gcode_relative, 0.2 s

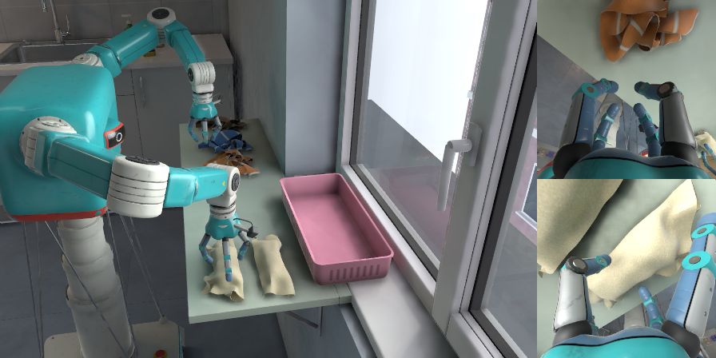R 396 -311 40, -1 -1 -100, -100 0 1, 58, tips 0 -36 123, 96 0 109, 0 36 123, -93 0 111. L 388 212 138, -2 0 -100, 100 -1 -2, 34, tips 0 24 123, 24 0 123, 0 -24 123, -24 0 123. Base. Camera 335 -1285 768, 15 87 -47, 98 -18 -1

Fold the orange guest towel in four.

T1 G91 G1 X1.7 Y1.8 Z23.6 A0.0 B0.0 C0.0 S57.9
T2 G91 G1 X0.0 Y0.0 Z0.0 A0.0 B0.0 C0.0 S34.5
